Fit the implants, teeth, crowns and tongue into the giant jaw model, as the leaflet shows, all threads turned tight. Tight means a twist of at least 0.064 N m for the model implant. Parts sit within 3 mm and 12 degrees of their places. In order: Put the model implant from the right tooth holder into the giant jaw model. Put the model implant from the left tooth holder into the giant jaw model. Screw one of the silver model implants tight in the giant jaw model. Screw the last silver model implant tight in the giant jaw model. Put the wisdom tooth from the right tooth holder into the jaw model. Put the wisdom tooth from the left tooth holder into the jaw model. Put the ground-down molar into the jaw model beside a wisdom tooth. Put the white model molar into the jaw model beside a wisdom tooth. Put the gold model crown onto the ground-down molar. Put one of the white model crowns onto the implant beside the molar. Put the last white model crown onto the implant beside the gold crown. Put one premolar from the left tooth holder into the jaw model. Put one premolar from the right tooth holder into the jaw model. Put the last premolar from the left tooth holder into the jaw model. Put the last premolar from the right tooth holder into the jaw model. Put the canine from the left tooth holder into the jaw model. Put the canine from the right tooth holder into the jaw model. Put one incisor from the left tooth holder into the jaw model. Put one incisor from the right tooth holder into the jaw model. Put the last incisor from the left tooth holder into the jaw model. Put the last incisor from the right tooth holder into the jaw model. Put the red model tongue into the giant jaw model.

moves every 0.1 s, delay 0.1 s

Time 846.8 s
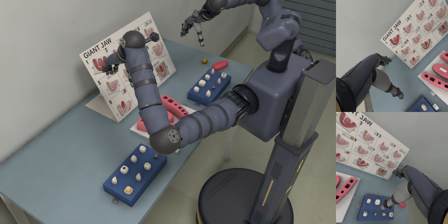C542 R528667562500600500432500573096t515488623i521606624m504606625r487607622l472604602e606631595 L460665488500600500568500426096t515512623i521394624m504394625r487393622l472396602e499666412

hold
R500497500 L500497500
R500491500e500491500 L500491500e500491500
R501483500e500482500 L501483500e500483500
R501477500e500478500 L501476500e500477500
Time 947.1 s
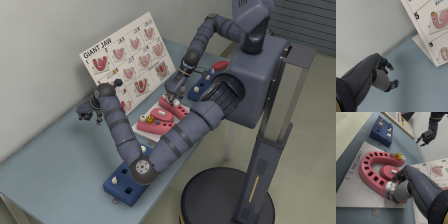C542 R511731529501600500424501435018t515523624i515569626m506545563r490543556l478542551e558677620 L425717484500600500587500451020t515478624i515429625m507457574r490460566l479461560e483695406

R500476502500502500500t500493500i500508500m500499503r500499502l500499501
R501468513500504500500t500495500i500506500m500499506r500497503l500500503
R502466526500506500500m500500506r500498506l500499504
R503477543500509500500m500500506r500499504e541481522
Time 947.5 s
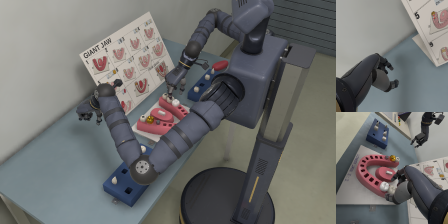C542 R511720533500600500421500439027t514518624i515576626m506544568r490541559l478541553e560672622 L425717484500600500587500451020t515478624i515429625m507457574r490460566l479461560e483695406

R504491555500512500500m500500505r500500503l501497504e553489522
R504499560500513500500r500500502l501498503e557495518
R504501560500513500500r500500502l501499503
R504502559500513500500r500500502
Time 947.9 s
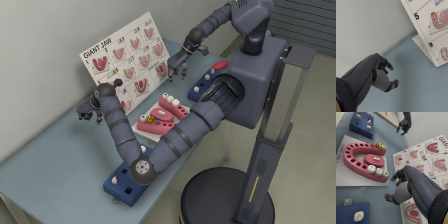C542 R512716557500600500411500454028t514517624i515576626m506544574r490540563l479539558e581666631 L425717485500600500587500451020t515478624i515429625m507457574r490460566l479461560e483695406

R503502559500513500500r500500502
R504503560500513499500r500500502
R504503560501513499500e538495499
R503502560501513500500
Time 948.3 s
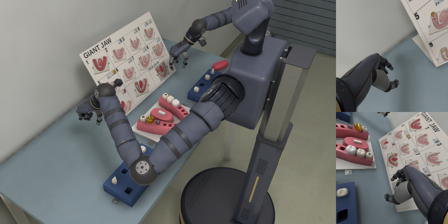C542 R514717584500600499404500473028t514517624i515576626m506544574r490540566l479539559e604667633 L425717485500600500587500451020t515478624i515429625m507457574r490460566l479461560e483696406

R503502560500513500500
R504503559500513500500
R503502560501513500500
R501502560501514500500
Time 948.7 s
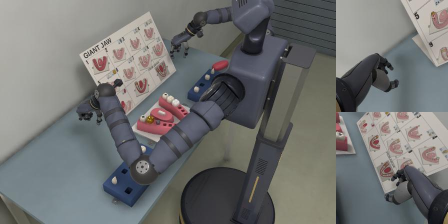C542 R516718611500600499400500493028t514517624i515576626m506544574r490540566l479539559e617666631 L425717484500600500587500451020t515478624i515429625m507457574r490460566l479461560e483695406

R498503559501514500500
R492503558500513500500
R486503558500513500500
R479505556501513500500e475499505
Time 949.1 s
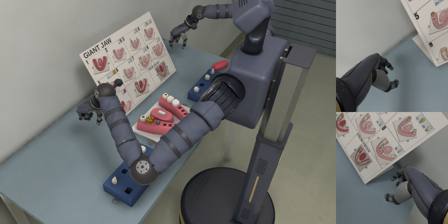C542 R514719637500600499401501513028t514517624i515576626m506544574r490540566l479539559e618666631 L425717484500600500587500451020t515478624i515429625m507457574r490460566l479461560e483695406

R473506552501513500500
R467506549501512500500
R466510546501511500500
R470518539501510500500
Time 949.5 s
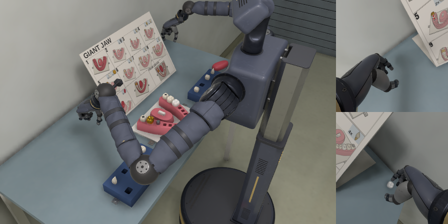C542 R501722660501600499405501532028t514517624i515576626m506544574r490540566l479539559e604667633 L425717484500600500587500451020t515478624i515429625m507457574r490460566l479461560e483695406

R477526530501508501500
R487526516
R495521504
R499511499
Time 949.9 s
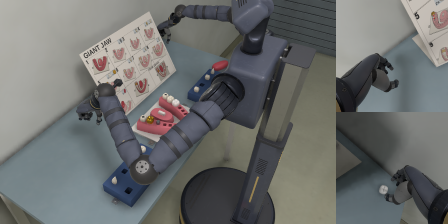C542 R494733671500600499408501540028t514517624i515576626m506544574r490540566l479539559e589672632 L425717485500600500587500451020t515478624i515429625m507457574r490460566l479461560e483695406

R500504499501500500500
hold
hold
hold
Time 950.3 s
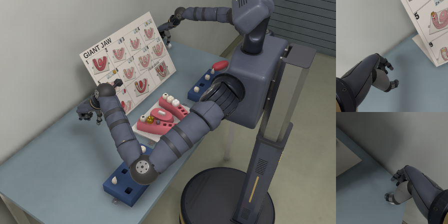C542 R493735671500600500408500540028t514517624i515576626m506544574r490540566l479539559e588673632 L425717484500600500587500451020t515478624i515429625m507457574r490460566l479461560e483695406

hold
hold
R510498510e505497501
R519497520e508497502
R520499521e510499501
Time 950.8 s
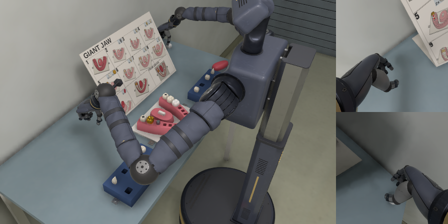C542 R495735673500600500408500540028t515517624i515576626m506544574r490540566l479539559e589673632 L425717484500600500587500451020t515478624i515429625m507457574r490460566l479461560e483695406

R516502516
R509501510
hold
hold
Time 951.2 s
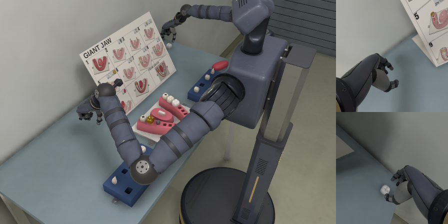C542 R502735680500600500408500540028t515517624i515576626m506544574r490540566l479539559e592673632 L425717485500600500587500451020t515478624i515429625m507457574r490460566l479461560e483695406

hold
hold
R500500500
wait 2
R502506501500505500500
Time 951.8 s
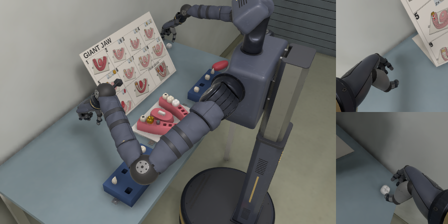C542 R502735680500600500408500540028t515517624i515576626m506544574r490540566l479539559e592673632 L425717485500600500587500451020t515478624i515429625m507457574r490460566l479461560e483695406

R503512503500509500500
R502516503500510500500
R501517501500510500500t500505500i500494500
R501517500500508500500i500493500
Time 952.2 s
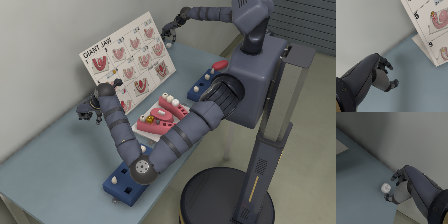C542 R503739681500600500413500550028t515517624i515576626m506544574r490540566l479539559e592674632 L425717485500600500587500451020t515478624i515429625m507457574r490460566l479461560e483695406

R501515500500505500500t500505500i500493500
R500509500500503500500t500504500i500493500
Rt500504500i500493500
Rt500504500i500492499
